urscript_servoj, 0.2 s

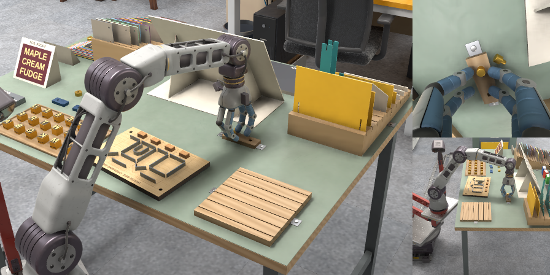R joints -11 28 72 -5 80 2, 910 96 869, 1 -9 -100, 99 17 -1, 22, tips 18 -19 146, 18 19 147, -18 20 147, -18 -20 146. Torso joints 111. Base. Camera 124 -1143 1758, 41 74 -53, 87 -50 -3
servoj([-0.1950, 0.4897, 1.2588, -0.0893, 1.4049, 0.0425])
rq_move(211)
set_thumb([0.018, -0.019, 0.146])
set_index([0.018, 0.019, 0.147])
set_middle([-0.018, 0.020, 0.147])
set_ring([-0.018, -0.020, 0.146])
set_torso([0.111])
set_base([0.000, 0.000, 0.0000])

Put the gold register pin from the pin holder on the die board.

servoj([-0.1965, 0.4900, 1.2640, -0.0891, 1.4016, 0.0442])
rq_move(228)
set_thumb([0.018, -0.015, 0.146])
set_index([0.018, 0.015, 0.146])
set_middle([-0.018, 0.015, 0.147])
set_ring([-0.018, -0.016, 0.146])
